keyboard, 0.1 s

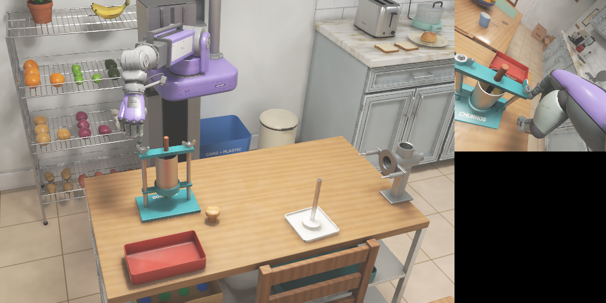R -227 794 1251, 0 100 0, 6 0 -100, 20, tips 15 20 122, 16 74 123, 6 37 87, -9 32 78, -18 32 70. Base. Camera 1039, 3 55 83, 100 -5 0

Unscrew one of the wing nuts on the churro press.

> d4 s10
